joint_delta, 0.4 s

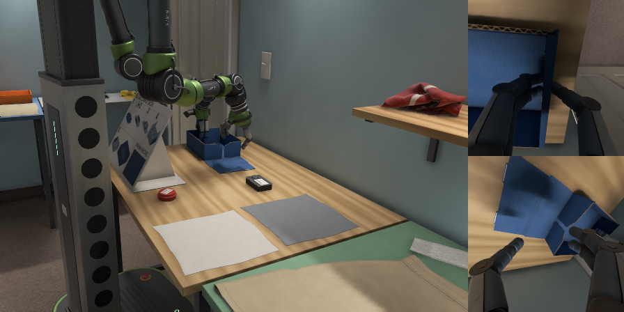R joints -16 -9 99 -17 -74 -84, 452 -87 110, 16 46 -87, -35 85 39, 71, tips 0 -45 145, 12 44 146, -12 43 146. L joints -9 7 70 -41 -77 -85, 505 223 40, 0 0 -100, 25 97 0, 4, tips 0 11 143, 12 -10 145, -12 -10 145. Torso joints 782. Base. Camera -481 -1243 537, 60 74 -32, 78 -62 3

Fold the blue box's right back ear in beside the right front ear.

R555500473511455616501t500500500i500500500m500500500 L518499506529509476497t500480488i500511496m500511495 B500500500
